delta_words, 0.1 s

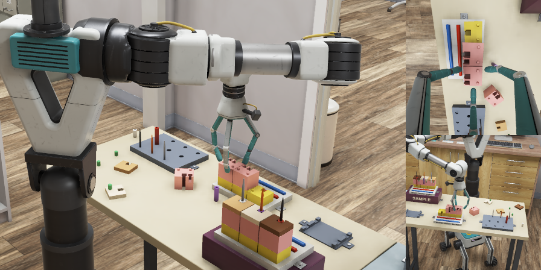R 100 813 1557, 1 100 1, -97 1 -26, 66, tips 0 -40 200, 34 19 199, -34 20 200. Base. Camera 902, 1 42 91, 100 -3 0

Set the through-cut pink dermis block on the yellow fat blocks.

R left 18 up 28 away 2 ccw 6t500500500i500500500m499500500 B500500500
